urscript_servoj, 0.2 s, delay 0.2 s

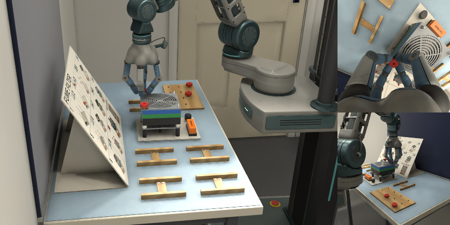R joints 49 -78 23 94 0 63 -53, 526 74 128, 0 0 -100, 14 99 0, 18, tips 0 -19 157, 19 0 157, 0 18 157, -18 0 157. Torso joints 549. Base. Camera 564 1417 696, -8 -90 -44, -100 9 1
servoj([0.8517, -1.3611, 0.3987, 1.6392, 0.0018, 1.0992, -0.9227])
rq_move(226)
set_thumb([0.000, -0.019, 0.157])
set_index([0.019, 0.000, 0.157])
set_middle([0.000, 0.018, 0.157])
set_ring([-0.018, 0.000, 0.157])
set_torso([0.549])
set_base([0.000, 0.000, 0.0000])

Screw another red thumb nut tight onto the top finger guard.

servoj([0.7927, -1.2959, 0.3652, 1.6852, 0.0022, 1.0907, 0.0530])
rq_move(249)
set_thumb([0.000, -0.011, 0.153])
set_index([0.006, 0.000, 0.150])
set_middle([0.000, 0.004, 0.150])
set_ring([-0.003, 0.000, 0.149])
set_base([0.000, 0.000, -0.0001])
